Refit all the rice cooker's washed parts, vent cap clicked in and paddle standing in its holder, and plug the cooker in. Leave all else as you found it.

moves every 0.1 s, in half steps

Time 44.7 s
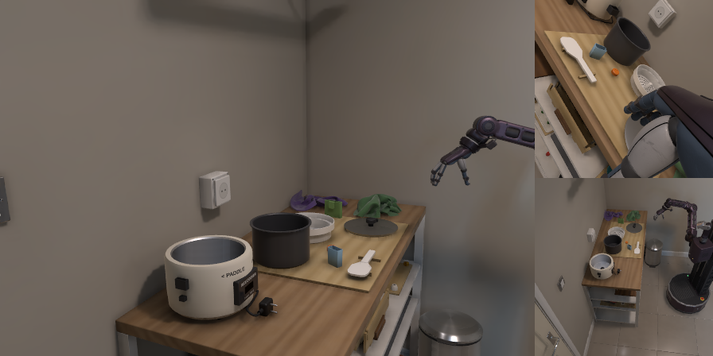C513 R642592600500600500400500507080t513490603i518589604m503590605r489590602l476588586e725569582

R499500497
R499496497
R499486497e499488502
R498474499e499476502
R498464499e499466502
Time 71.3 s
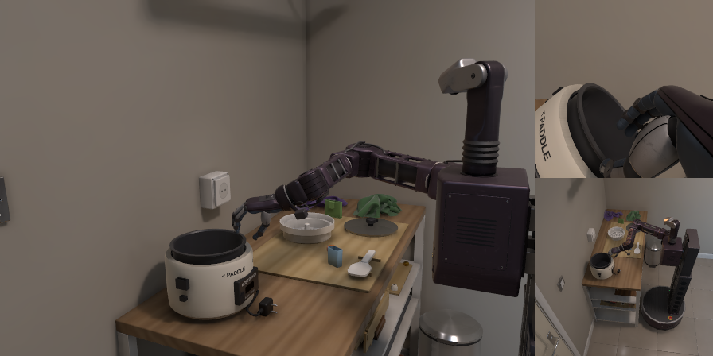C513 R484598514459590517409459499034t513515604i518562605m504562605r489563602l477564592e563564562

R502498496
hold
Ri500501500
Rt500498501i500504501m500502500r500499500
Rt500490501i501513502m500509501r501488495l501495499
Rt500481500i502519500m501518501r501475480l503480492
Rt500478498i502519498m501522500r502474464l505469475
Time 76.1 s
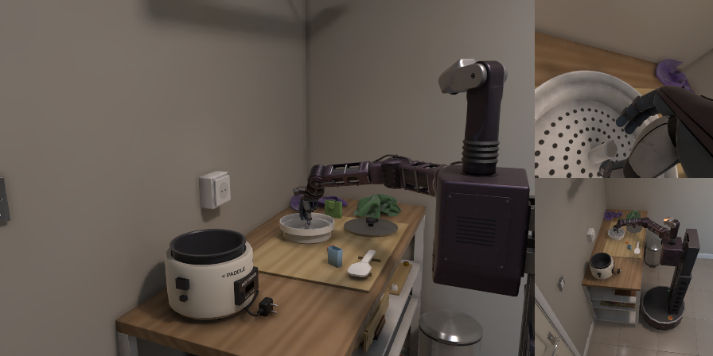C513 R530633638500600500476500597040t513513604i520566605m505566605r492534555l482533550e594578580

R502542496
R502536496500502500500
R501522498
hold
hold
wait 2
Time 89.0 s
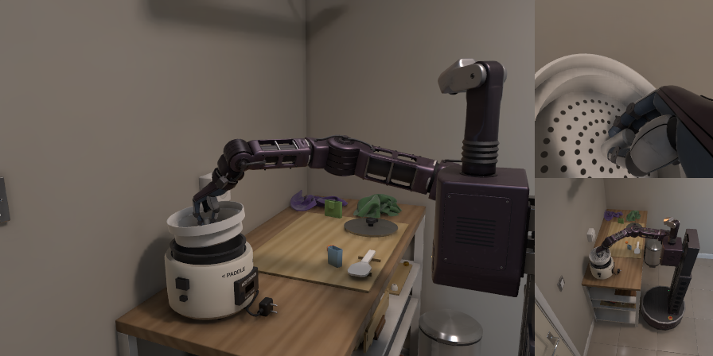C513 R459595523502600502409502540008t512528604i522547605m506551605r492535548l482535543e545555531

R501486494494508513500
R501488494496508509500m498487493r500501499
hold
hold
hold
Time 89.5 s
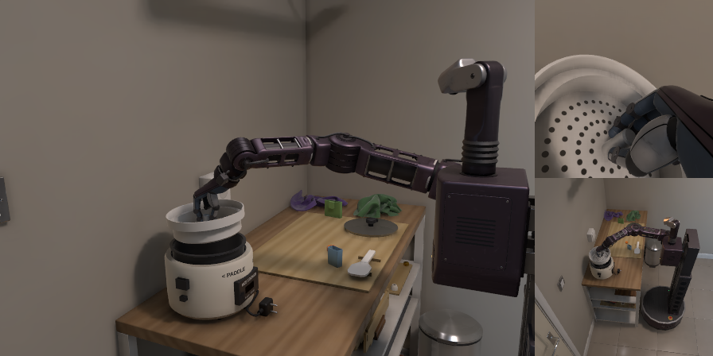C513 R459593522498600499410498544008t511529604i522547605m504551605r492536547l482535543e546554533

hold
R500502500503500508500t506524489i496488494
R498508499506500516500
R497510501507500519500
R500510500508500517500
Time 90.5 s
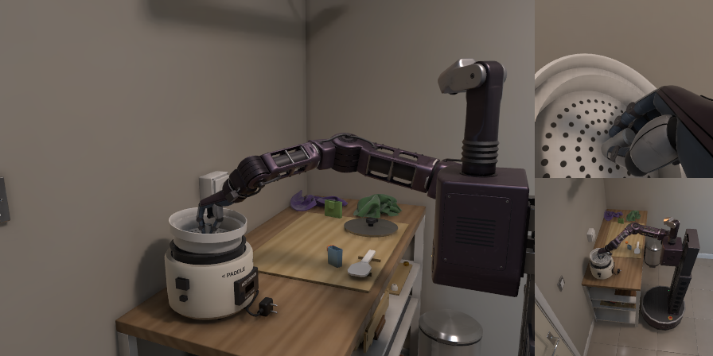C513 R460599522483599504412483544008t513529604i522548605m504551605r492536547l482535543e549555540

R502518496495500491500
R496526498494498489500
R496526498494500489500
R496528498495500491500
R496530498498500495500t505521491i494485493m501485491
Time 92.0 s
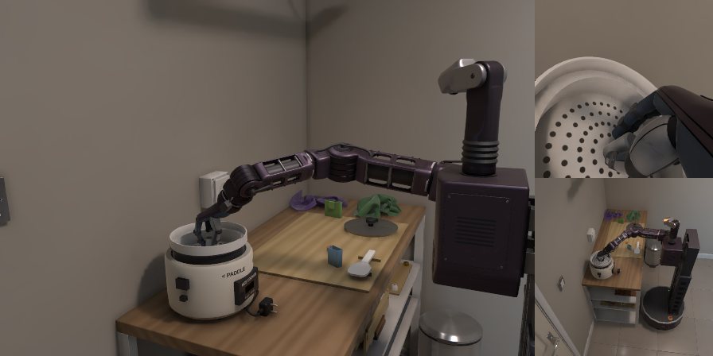C513 R459608522493600499411494544019t512522604i518551605m507556604r492536547l482535543e546561538

Ri500520501m499515501r500499503
Ri501514500r500498506l500498505
Rt500496500r500500503l500500503
Ri501501500m499501500r500500503l500500501
Rt501500500l501499502
Rr500499502
hold
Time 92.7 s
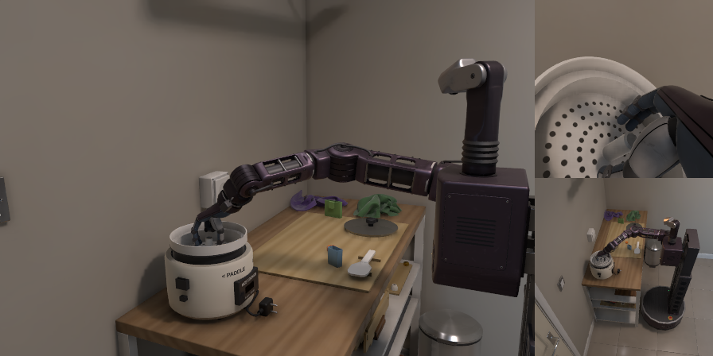C513 R459608522493600499411494544048t513509604i519569606m505570605r492534554l482533549e546561538

Rl500500501
R501494498r500500501
R502476496
R504454497
R509442504
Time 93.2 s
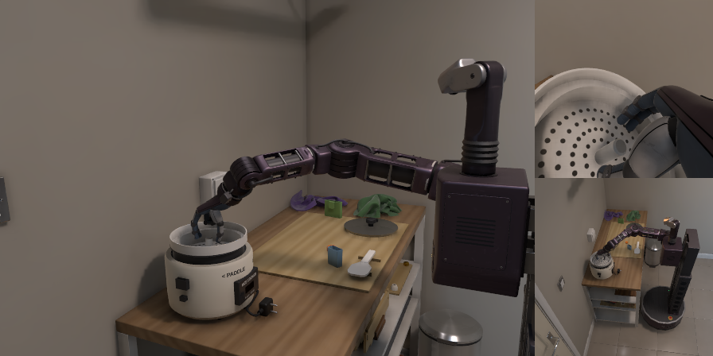C513 R459602522493600499411494544048t513509604i519569606m505570605r492534556l482533550e547558537

R518440513500502500500
R540452532501504498500
R563466550501508498500
R578480563501510498500
R583492568499510497500
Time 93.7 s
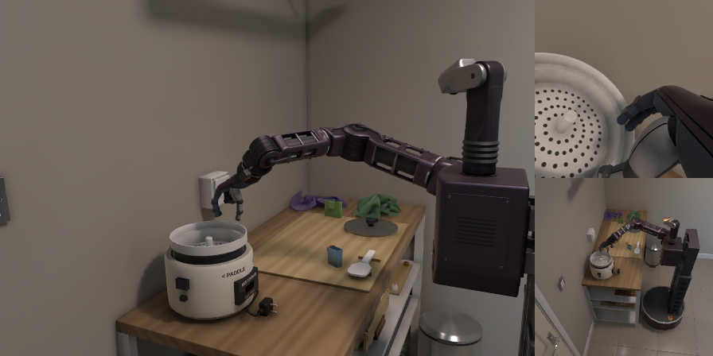C513 R473592535493600500413494550048t513509604i519569606m505570605r492534556l482533550e557550550

R585502569499512497500e572482572
R585512569499512497500e574482564
R584520566499512497500e575488557
R584526566499512497500e574502555
R582530565500512496500
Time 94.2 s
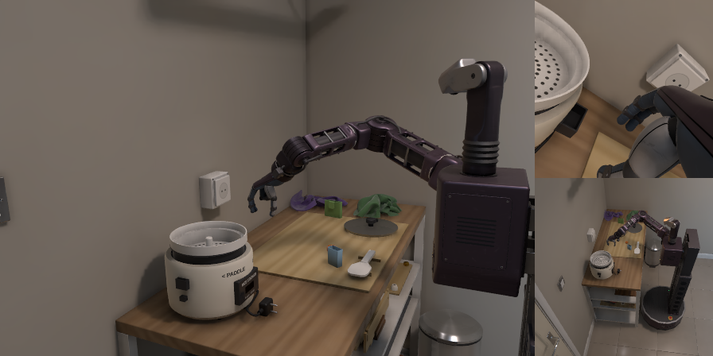C513 R496597554495600500419496559048t513509604i519569606m505570605r492534556l482533550e577547568

R580534564500514496500
R578536563501514498500
R577538561501512498500
R579542562500512496500
R577544563500512496500
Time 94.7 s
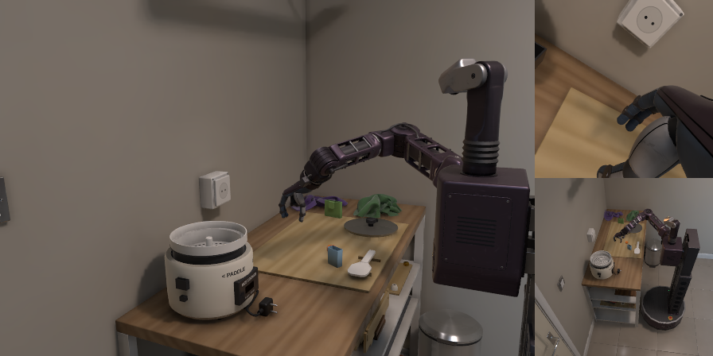C513 R517607572497600500427498568048t513509604i519569606m505570605r492534556l482533550e597554579

R575546562501510498500
R574546559501510498500
R576548560499510497500
R576550560499510497500
R572548558501510498500
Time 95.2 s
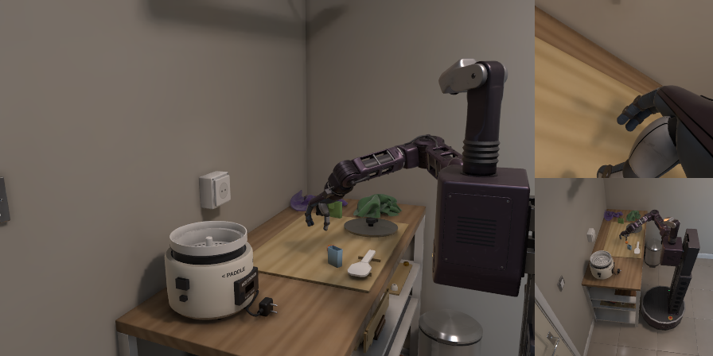C513 R537621589499600500434499575048t513509604i519569606m505570605r492534556l482533550e618564583

R567546554501510498500
R553536543
R540526532501504498500
R521514517
R505504503500502500500
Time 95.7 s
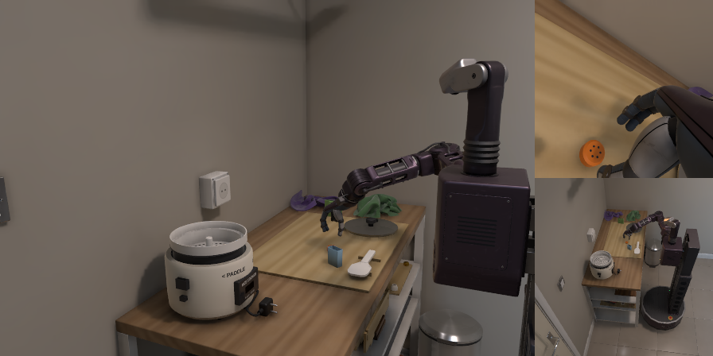C513 R548628598500600500437500578048t513509604i519569606m505570605r492534556l482533550e630569582

hold
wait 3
R498498499
R496498498
hold
R499500497
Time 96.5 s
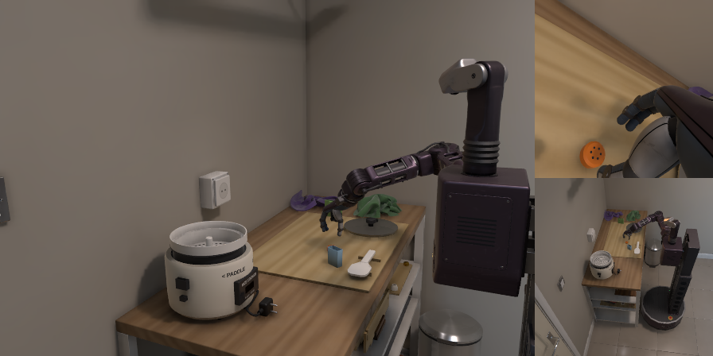C513 R548628598499600500437500578048t513509604i519569606m505570605r492534556l482533550e629569582

hold
hold
R498520499
R497542501
R497550501
R498546499
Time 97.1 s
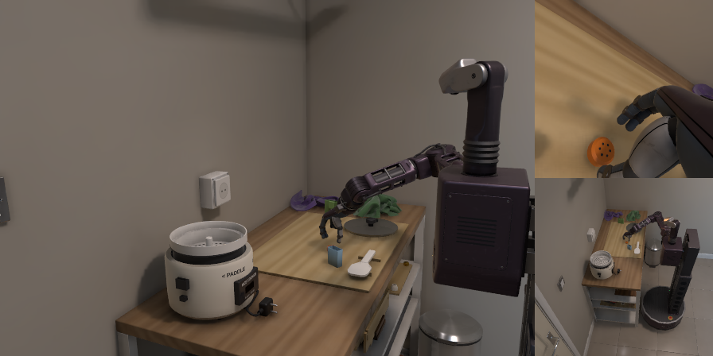C513 R547635598500600500437500578048t513509604i519569606m505570605r492534556l482533550e627571583

R499542497
R501538498
R501524498
hold
hold
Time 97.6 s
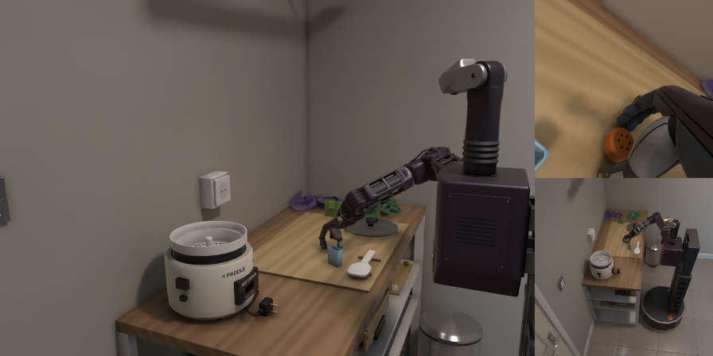C513 R547644598500600500437500578048t513509604i519569606m505570605r492534556l482533550e625573583

R501498498501500498500
hold
R499498497
Rt500505500i501496500m500495500
hold
Rt500505500i500495500m500495500
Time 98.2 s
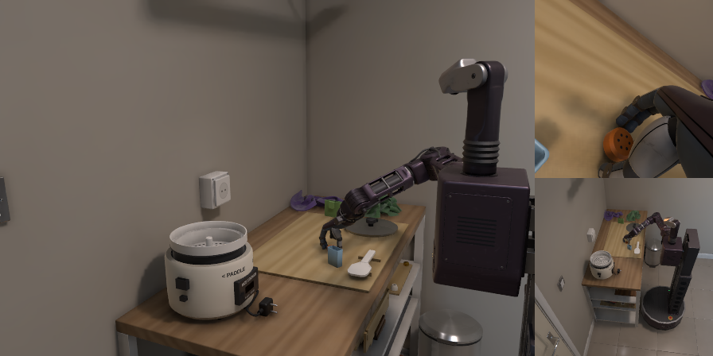C513 R547643598500600500437500578041t513512604i520566606m505566605r492534556l482533550e625572583

Rt500504500i500495500m500495500
Rt500504500i500494500m500495500
Rt500504500i500494500m500495500
Rt500504500i500494500m500495500
Rt500504500i500494500m500495500
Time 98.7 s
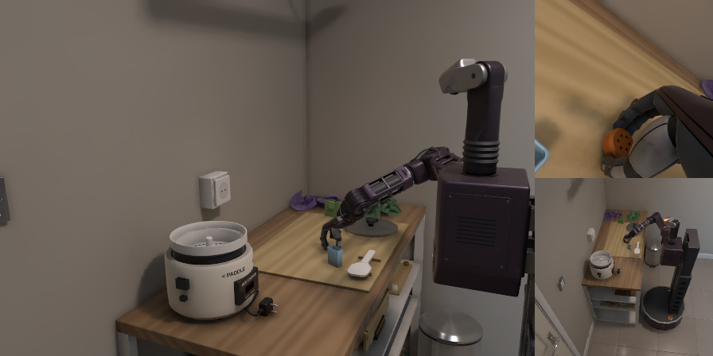C513 R547643598500600500437500578028t513517604i520558606m505559605r492534556l482533550e625572583

Rt500499500m500499500
Rt500508499i499496499m500497499r500500499
Rt501517496i499493497m500494497r500500497l500500498
Rt502524493i498490496m500491496l501500498
Rr500500497l501500498
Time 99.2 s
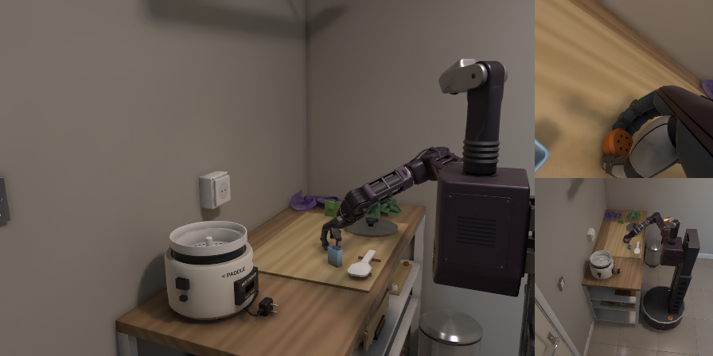C513 R547643598500600500437500578025t513519604i520556605m505557605r492534553l482533548e625572583

Ri498488497m499489497l501500498
R501494498r500500498
R502476501r500500498l500500498
R506458507500502500500e519486498
R520458527500506500500t502522493r500500498l500500498e531488495
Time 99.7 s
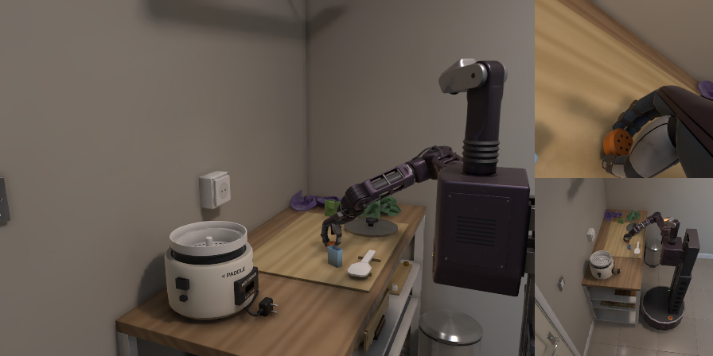C513 R548639599500600500438500578024t513519604i520556606m504557605r492534550l483533546e627571583

R538466551500508500500
R554474569500512500500
R560478579500514500500i499487496r499501499l500501499
R562480584502516501500
R562480584502518501500
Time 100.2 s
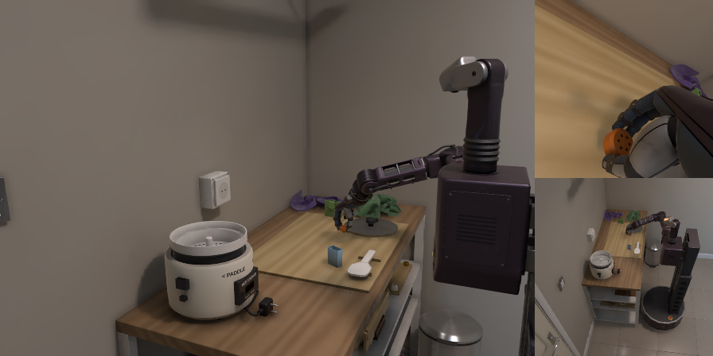C513 R562632618500600500447500585024t513519604i521556606m504557605r492534548l482534544e638572580

R560480584500518500500
R562480584501518498500t501522493r500501499l500501499
R562482584501518498500
R563484583502518501500
R562486584502518501500
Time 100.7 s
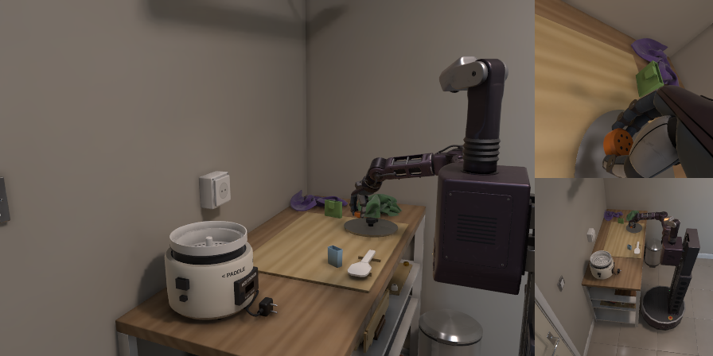C513 R579627641500600500462500593024t513519604i521556606m504557605r492535547l482535543e641572579

R560492584501516498500
R559496581501516498500
R556500577503514499500
R545504563503510499500
R532504544503508499500
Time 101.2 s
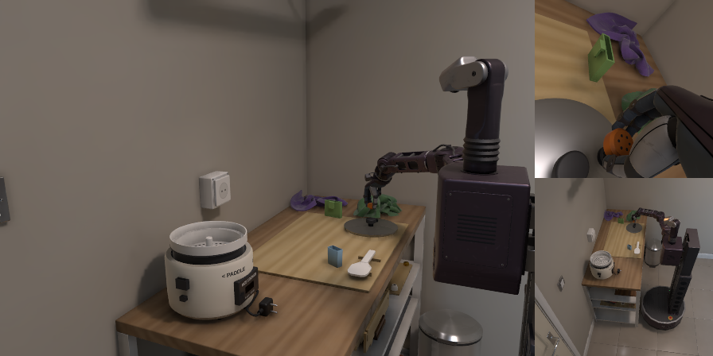C513 R594627662500600500474500597024t513519604i521556606m504557605r492535547l482535543e633572582

R516502523
hold
hold
R500498496
hold
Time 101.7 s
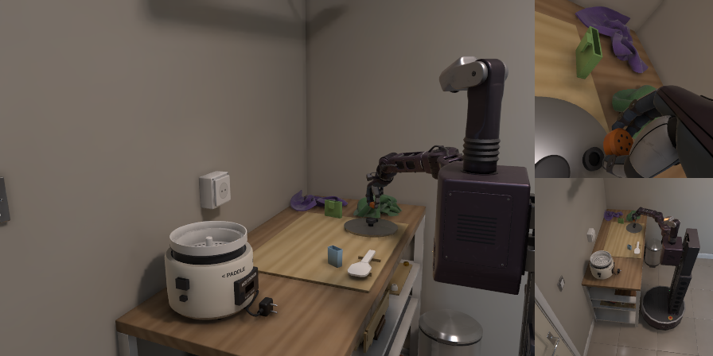C513 R596627666500600500476500597024t512519604i521556606m504557605r492535547l482535543e630572582

hold
R498498495
hold
hold
R500498496
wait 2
R502514496t503522494i497487496m501489495r500501499
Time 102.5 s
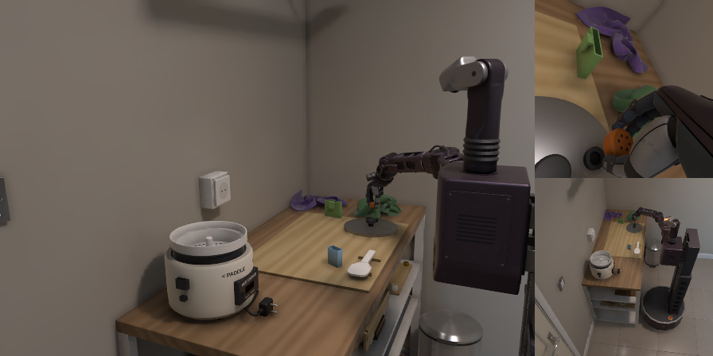C513 R596627666500600501476500597024t512519604i521556606m504557605r492535547l482535543e630572582

R504530497502500501500
R503536499
R504536500503500499500
R504528497
R502520496
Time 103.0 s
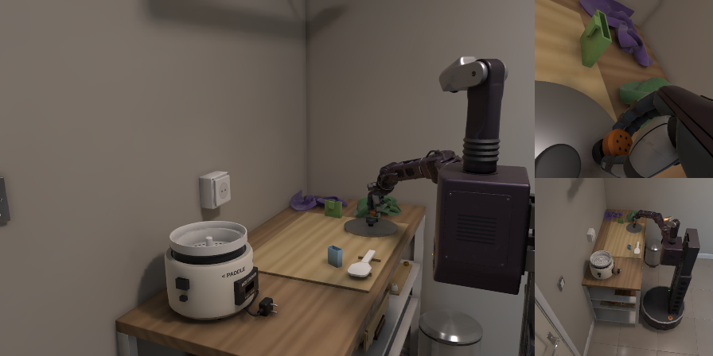C513 R597636666500600502476498597025t514518605i519555606m506556605r492536547l482535543e628575582

R500514496
R500510496
R500510496
R499510497t501524492i499488496m499491496
hold
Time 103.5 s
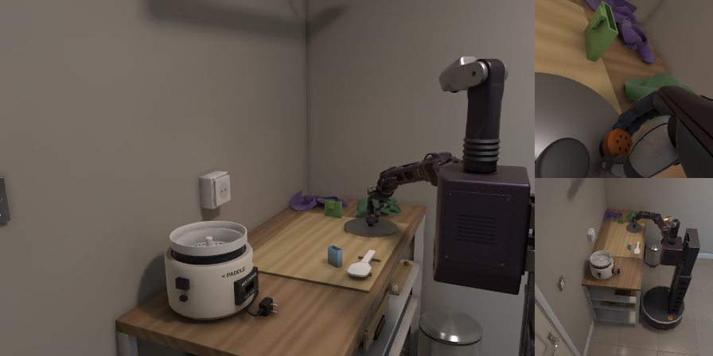C513 R597640666500600502476498597024t513519605i520555606m506556605r492536547l482535543e627577583

hold
Rt502522493
hold
R500500496t501517496i498491498m500492498
Rt500506499i499497499m500497499
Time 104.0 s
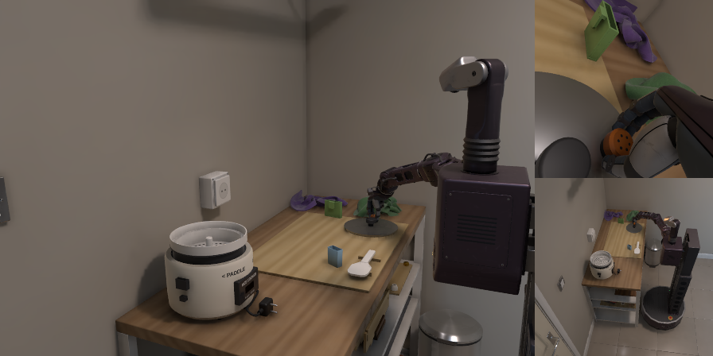C513 R597640666500600502476498597025t513519604i520556606m505557605r492536547l482535543e627577583

Rt500499500i500501500m500501500
Rt500497500i500503500m500503500
Rt500496500i500504500m500504500
hold
Rt500499500i500504500r500500501l500500501
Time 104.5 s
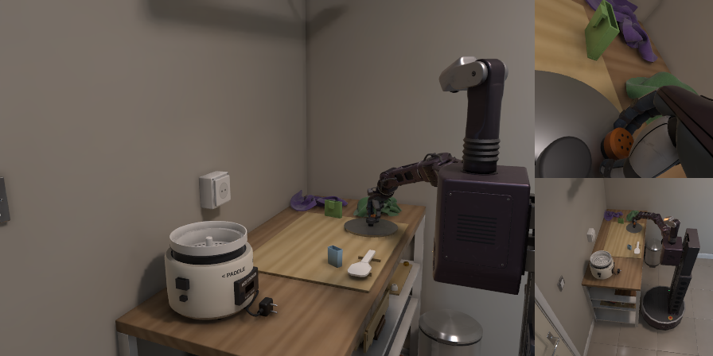C513 R597640666500600502476498597034t513514604i520560606m505561605r492536547l482535543e627577583

Rt500501500m500501500r500498505l501498502
Rr500499504l500498504
Rm500501500r500498503l500499503
R499496497r500499504
R500484496l500501503
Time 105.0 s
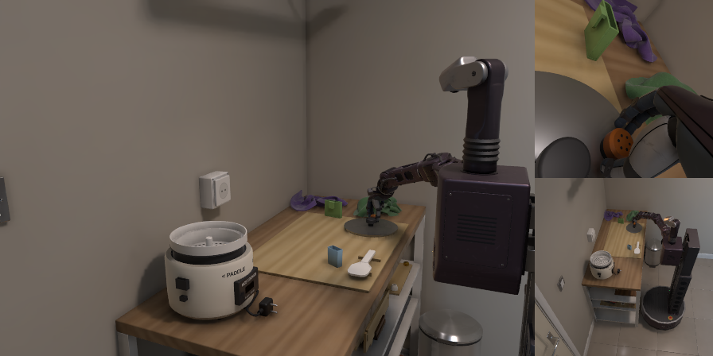C513 R597640666500600502476498597034t513516604i520563606m505563605r492533553l482533547e627577583

R499472493r500501503
R501466494497500501500r500500502l500500501
R501470494495500502500r500500501l500500501
R500482496l501499501
hold
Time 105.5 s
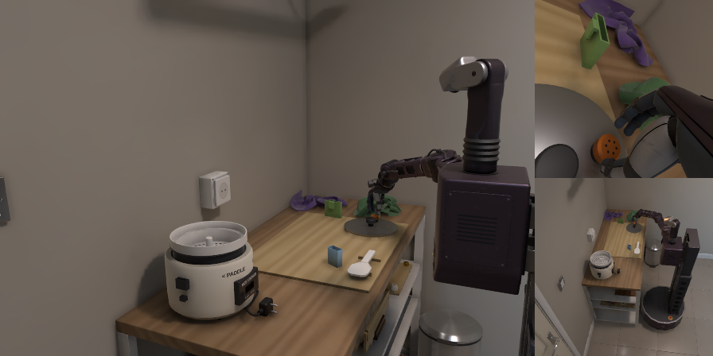C513 R597634666499600500476500597034t513516604i520563606m505563605r492534555l482533550e629574582

hold
Rt500505500i500493499m500495500
hold
R500496496t500505500i500494500m500495500
Rt500504500i500496500m500495500
R500498496t500504500i500496500m500495500
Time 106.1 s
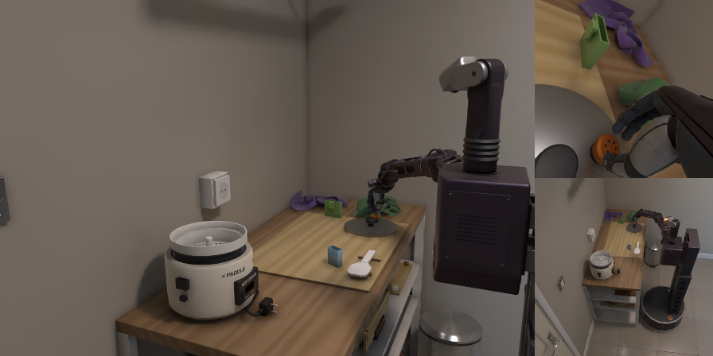C513 R597633665499600500476500597020t513522604i520554605m505555605r492534555l482533550e629574582

Rt500504500i500495500m500495500
Rt499504500i500495500m500495500
Rt499504500i500495500m500495500
Rt500504500i500495500m500495500
Rt500505500i500495500m500495500
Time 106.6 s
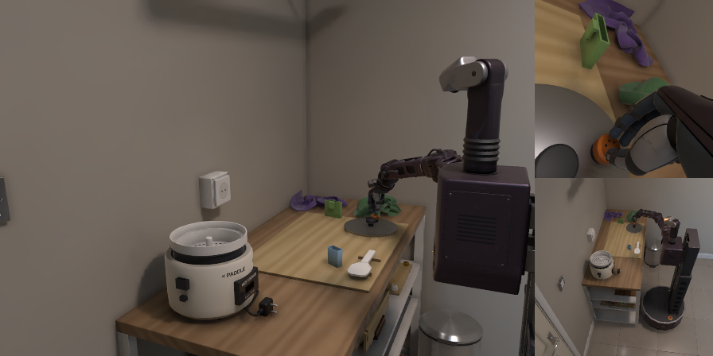C513 R597633665500600500476500597007t513528604i520547605m505548605r492534555l482533550e629574582

Rt500505500i500495500m500495500
Rt500505500i500495500m500495500
Rt500505500
Rt500505500
Rt500503499i499498499m500498499
Rt501510496i498495498m500495497r500500499l500500499
